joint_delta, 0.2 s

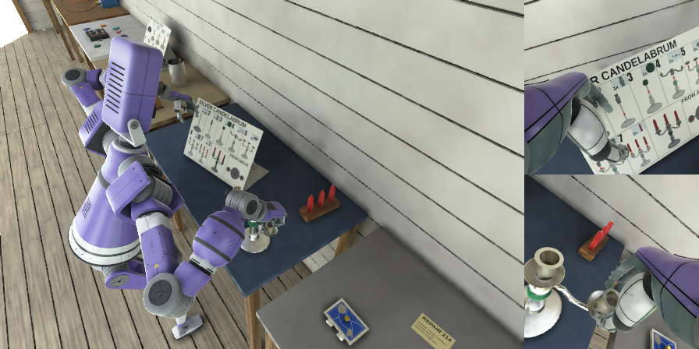R joints 143 112 -100 133 80 -75 22, 350 -403 204, 0 0 -100, 100 -1 0, 42, tips 15 19 125, 23 76 126, 6 75 126, -10 40 66. L joints 65 108 -29 139 92 -49 57, 381 265 252, 4 -34 -94, -100 -9 -1, 37, tips 15 -11 124, 15 -82 125, 6 -44 74, -10 -40 66. Torso joints 445. Base. Camera -16 -898 1035, 40 59 -70, 82 -57 -1

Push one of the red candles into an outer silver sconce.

R504461530478525477508499t500500499i500500500m500500500r500500500 L499498501499499499500500t500500500i500500500m500500500r500499499 B500500500
